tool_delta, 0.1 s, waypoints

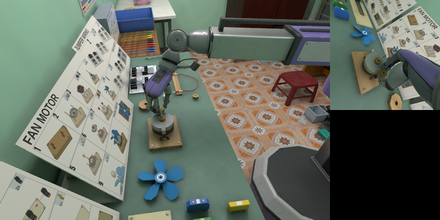R -45 451 536, 0 100 1, -70 1 -72, 25, tips 15 28 122, 24 67 123, 6 68 123, -8 31 77, -18 32 69. Base. Camera 538, -4 65 76, 100 7 0

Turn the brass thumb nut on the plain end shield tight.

R499500501499501465493t501503500i500494499m500496500r500500501l500500501 B499500500
